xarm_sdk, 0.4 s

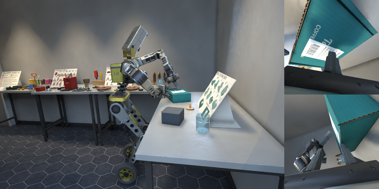R 380 -94 105, 60 80 -7, -10 0 -99, 50. L 470 -7 102, 43 -24 -87, 80 55 24, 0. Base. Camera 294 -1537 418, -10 97 -23, 99 9 -6
right.set_servo_cartesian([380.4, -93.8, 105.5, -93.8, 4.7, -37.1])
right.set_gripper_position(388)
left.set_servo_cartesian([469.9, -6.6, 101.9, 164.7, 25.2, 117.7])
left.set_gripper_position(0)
base.move(0.0, 0.0, 0.0)

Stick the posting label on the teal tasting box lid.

right.set_servo_cartesian([380.5, -93.7, 105.3, -93.9, 4.7, -37.1])
left.set_servo_cartesian([464.3, -6.6, 87.9, 164.7, 25.1, 117.7])
base.move(-0.1, 0.1, 0.0)
